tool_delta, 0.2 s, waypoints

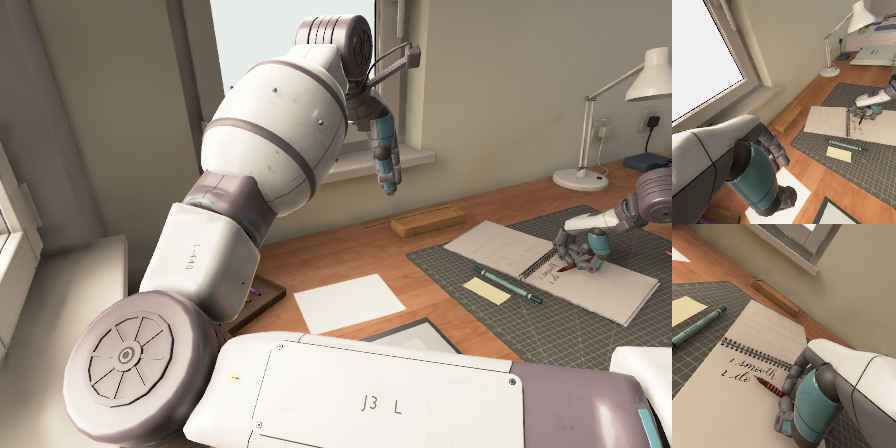R 548 577 847, 0 100 0, -46 0 89, 0, tips 24 44 134, 27 70 136, 8 54 93. L 84 276 691, 22 96 -15, -15 -12 -98, 34, tips 21 -31 153, 30 -85 155, 6 -85 154. Camera 585, -2 46 89, 100 4 0

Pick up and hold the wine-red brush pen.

R500500490500500500500t501504499i501497499m500500494 L518487503500500500499t500500500i500500500m500500500
